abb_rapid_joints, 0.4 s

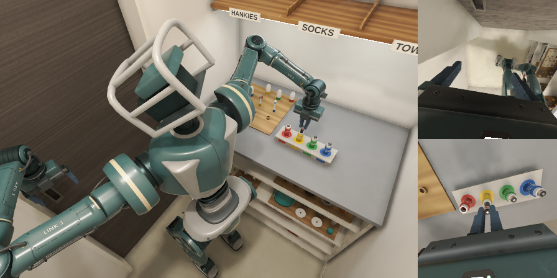R joints 114 58 83 120 -94 -71 -94, -106 -533 137, -1 0 -100, -99 -10 1, 12. L joints 24 103 -14 123 -74 92 -151, 311 402 251, 0 0 -100, 0 -100 0, 110. Torso joints 398. Base. Camera -375 241 943, 51 -40 -76, -69 -72 -9
T_ROB_R: MoveAbsJ [114.2,58.2,82.6,119.7,-94.4,-71.4,-94.0], vmax, fine, tool0;
T_ROB_R: g_MoveTo 12.4;
T_ROB_L: MoveAbsJ [24.2,103.5,-13.9,123.3,-73.8,92.1,-150.7], vmax, fine, tool0;
T_ROB_L: g_MoveTo 110.0;
Set_torso [397.5];
Set_base [0.0,0.0,0.0];

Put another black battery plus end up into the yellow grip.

T_ROB_R: MoveAbsJ [114.6,58.8,84.3,119.4,-93.4,-69.6,-94.3], vmax, fine, tool0;
T_ROB_R: g_MoveTo 7.6;
Set_base [-0.1,0.1,0.0];
